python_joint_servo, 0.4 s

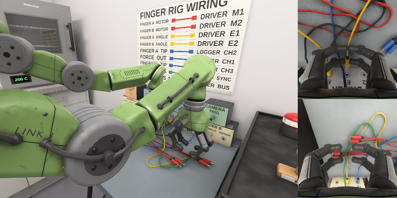R joints 7 -16 60 66 123 144 27, 477 -243 59, 0 0 -100, 1 100 0, 21, tips 19 -18 131, 18 18 131, -18 18 131, -18 -18 131. L joints -21 34 19 42 141 117 71, 603 -4 20, 0 0 -100, 1 100 0, 0, tips 19 7 131, 18 -5 131, -18 -11 129, -18 11 129. Torso joints 725. Base. Camera 86 -402 370, 73 61 -32, 65 -76 1
right.servo_j([0.114, -0.271, 1.055, 1.155, 2.150, 2.513, 0.470])
right.gripper.move(0.021)
right.move_thumb(0.019, -0.018, 0.131)
right.move_index(0.018, 0.018, 0.131)
right.move_middle(-0.018, 0.018, 0.131)
right.move_ring(-0.018, -0.018, 0.131)
left.servo_j([-0.369, 0.593, 0.334, 0.739, 2.454, 2.045, 1.245])
left.gripper.move(0.000)
left.move_thumb(0.019, 0.007, 0.131)
left.move_index(0.018, -0.005, 0.131)
left.move_middle(-0.018, -0.011, 0.129)
left.move_ring(-0.018, 0.011, 0.129)
torso.move(0.725)
base.move(0.000, 0.000, 0.000)

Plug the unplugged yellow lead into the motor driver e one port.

right.move_thumb(0.019, -0.019, 0.131)
right.move_index(0.018, 0.019, 0.131)
left.servo_j([-0.360, 0.650, 0.286, 0.701, 2.490, 1.987, 1.266])
left.move_thumb(0.018, -0.010, 0.116)
left.move_index(0.018, 0.020, 0.109)
left.move_middle(-0.018, 0.014, 0.112)
left.move_ring(-0.018, -0.013, 0.112)
